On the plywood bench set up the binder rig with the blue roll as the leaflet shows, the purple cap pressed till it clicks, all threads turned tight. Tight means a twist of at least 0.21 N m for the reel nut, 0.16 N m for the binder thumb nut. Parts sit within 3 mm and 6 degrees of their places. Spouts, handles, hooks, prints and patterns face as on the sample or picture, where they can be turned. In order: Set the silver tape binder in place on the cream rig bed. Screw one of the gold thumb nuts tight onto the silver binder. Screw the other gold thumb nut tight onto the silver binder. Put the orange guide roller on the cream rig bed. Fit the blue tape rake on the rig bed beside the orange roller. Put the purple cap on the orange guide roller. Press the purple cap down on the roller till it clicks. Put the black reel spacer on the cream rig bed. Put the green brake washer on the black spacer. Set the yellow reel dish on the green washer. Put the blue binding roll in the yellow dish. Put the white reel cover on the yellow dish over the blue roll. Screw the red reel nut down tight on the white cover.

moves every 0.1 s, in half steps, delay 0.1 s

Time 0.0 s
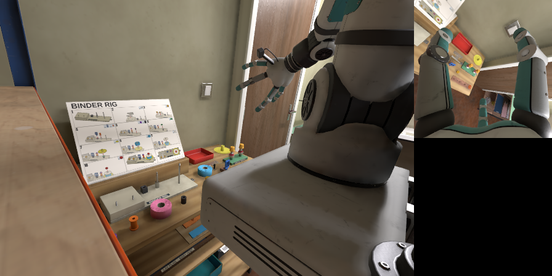C518 R549508435456553572584496554158t500410647i585472647m553573647r447573647l415472647e553420308

hold
B501496500
B502485500
B504471500
B506458500
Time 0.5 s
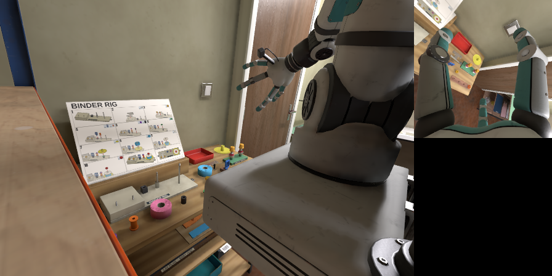C518 R551508438456553572584496554158t500410647i585472647m553573647r447573647l415472647e555420310

B508448500
B509443500
B509442500
B509445500
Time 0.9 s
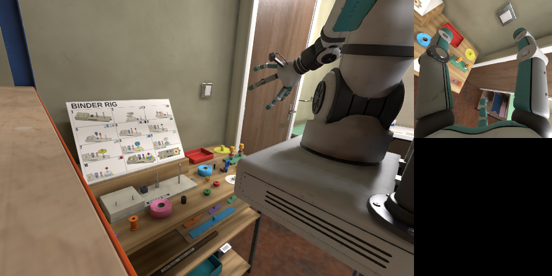C518 R567508457456553572584496554158t500410647i585472647m553573647r447573647l415472647e568420328

R498498498 B507452500
B506463500
B504476500
B501490500
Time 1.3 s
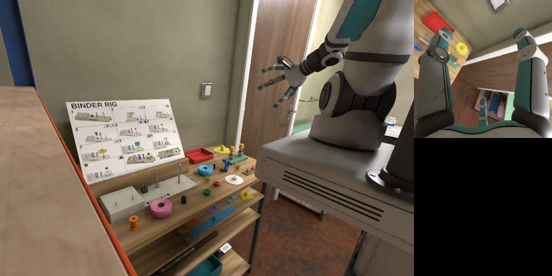C518 R579508474456553572584496554158t500410647i585472647m553573647r447573647l415472647e581420344

hold
hold
hold
hold
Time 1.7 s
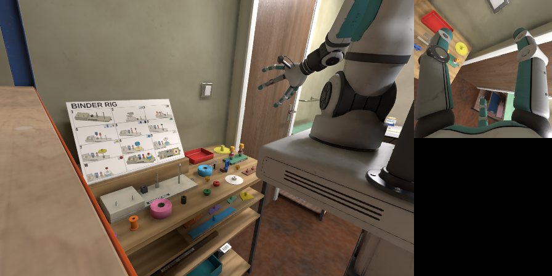C518 R579508473456553572584496554158t500410647i585472647m553573647r447573647l415472647e583420345

hold
hold
hold
hold
R492498503496498503500t500503500i497501500m498498500r502498500l503501500
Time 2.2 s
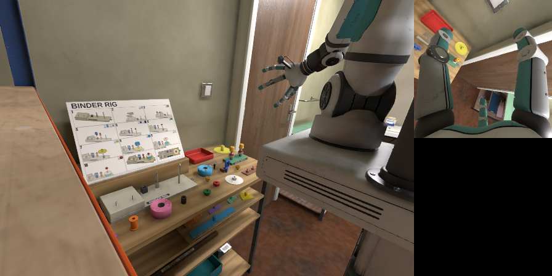C518 R579508474456553572584496554158t500410647i585472647m553573647r447573647l415472647e583420346

R483496504491496509500t500506500i494502500m496495500r504495500l506502500
R471494506486494514500t500509500i491503500m495492500r505492500l509503500
R463492507480492518500t500510500i490503500m494491500r506491500l510503500
R457494505473492519500t500509500i490503500m494491500r506491500l510503500
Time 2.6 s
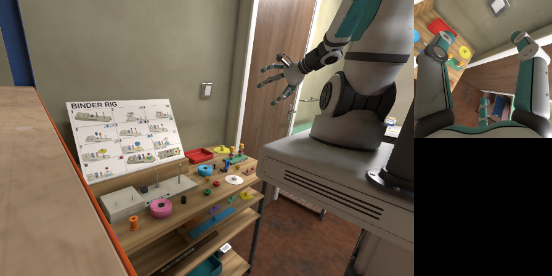C518 R575507474451555567582505556151t500416647i579474647m549568647r451568647l421474647e584420348

R455496502469492518500t500507500i490503500m494492500r506492500l510503500
R458498499466492516500t500505500i490503500m494491500r506491500l510504500
R464498497466494512500t500505500i490504500m493491500r507491500l510504500
R472500496471496508500t500506500i496501500m498497500r502497500l504501500
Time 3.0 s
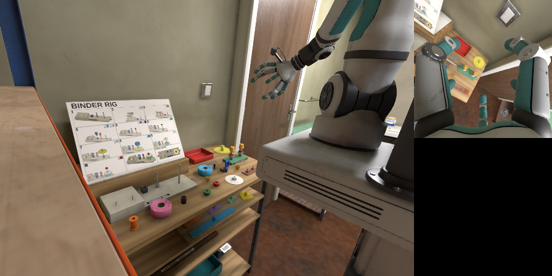C518 R565507474440561551577528557127t500426647i567478647m542557647r458557647l433478647e586419355

R480500496477498505500t500508500i496501500m498497500r502497500l504501500
R488500497485498504500i500500499m500500499r500500499l500500499
R494500497492498503500t500505500i486505499m491488499r509488499l514505499
Rt500498500i500501500m499500500r501500500l501500500
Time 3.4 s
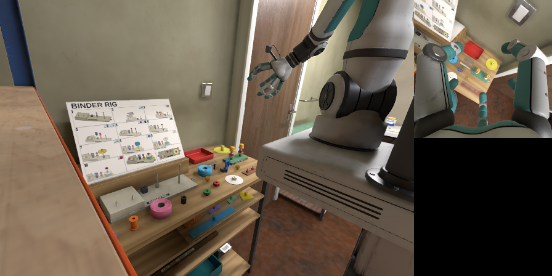C518 R560507473436567538574542553114t500435647i561480647m538552647r462552647l439480647e587419359

Rt500500499i500501500m499500500r501500500l500500501
Rt500503500i498501500m499499500r501499500l502500500
Rt500503500i501499500m501501500r499501500l498499500
Rt500502500
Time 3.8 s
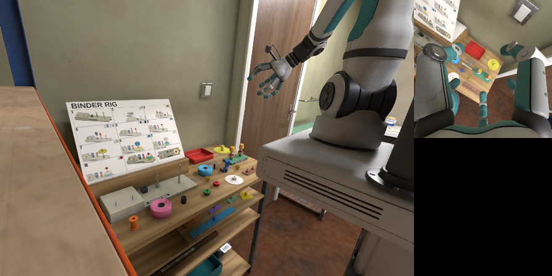C518 R560507473435567537574543552107t500436647i558482647m535549647r465549647l442481647e588419360

Rl497499500
hold
hold
R496510499498502500500
R490522499t500502500i498501500m499499500r501499500l501501500
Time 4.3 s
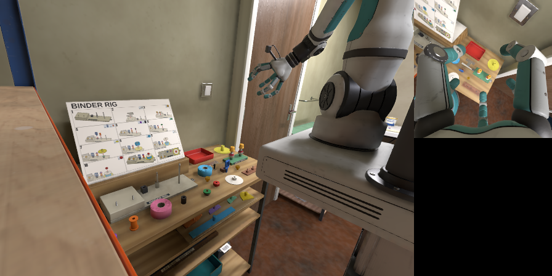C518 R560507473435567537574543552107t500438647i559481647m536550647r464550647l441481647e588419360

R482534498494504497500t500505500i495502500m497496500r503496500l505502500
R478546499489506495500t500509500i492503500m495493500r505493500l508503500
R474558499483510492500t500511500i490503500m494491500r506491500l510503500
R470564498479516491500t500511500i489503500m493490500r507490500l511503500
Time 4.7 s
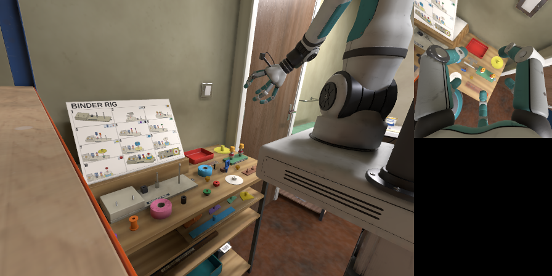C518 R556516472439571535577544546096t500444647i553483647m533545647r467545647l446483647e588419363

R466568496477518489500t500511500i489504500m493490500r507490500l511504500
R464570495475518487500t500511500i488504500m493490500r507490500l511504500
R464572497477520487500t500511500i488504500m493490500r507490500l512504500
R466572498477520487500t500511500i488504500m493490500r507490500l512504500
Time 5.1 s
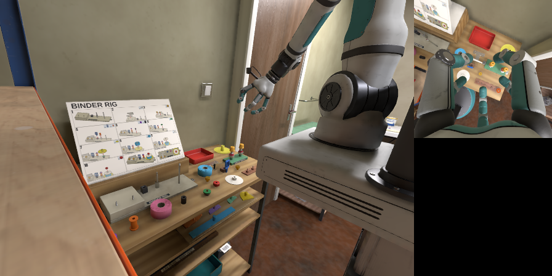C518 R548532471450582528586543527068t500458647i540487647m525534647r475534647l459487647e587419372

R466572498477520487500t500511500i489504500m493490500r507490500l512504500
R466572498479520487500t500511500i489503500m493491500r507491500l511504500
R466570498481522488500t500505498i493502497m496494497r504494497l507502497
R466570496482522486500t500515493i478507489m487482489r513482489l522507489
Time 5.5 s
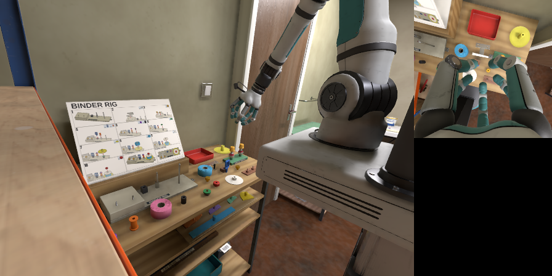C518 R541549471463590521593537507041t500472647i527491647m517523647r483523647l472491647e583422384

R464570495482522486500t500502500i498501500m499498500r501498500l502501500
R464572495482524486500t500506498i492503497m495493497r505493497l508502497
R466572496484524484500t500513494i484505490m490486490r510486490l517505490
R466570498484524484500t500497502i506498503m503505503r497505503l495498503
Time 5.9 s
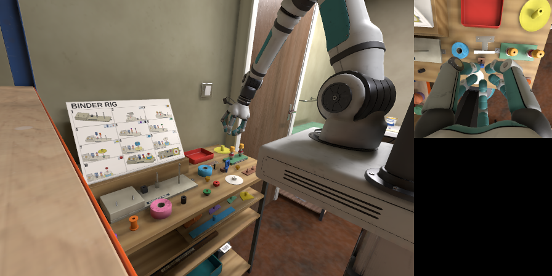C518 R533565470477596513596525486022t500479644i517495643m511514643r489514643l482494643e574427398

R466570496486524484500
R466572496486524484500
R466570496488524484500
R468568496490522485500
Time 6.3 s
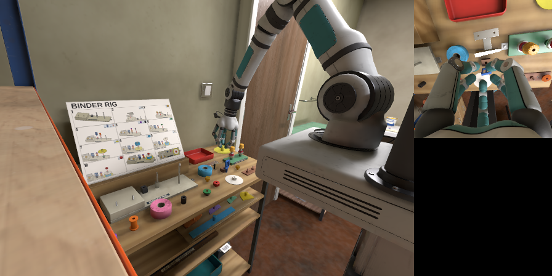C518 R525582469491599505594510467032t500475646i523493646m514519646r486519646l478492646e563437410

R474560497492516487500
R480552497495510491500
R490540499
R498528498500502500500
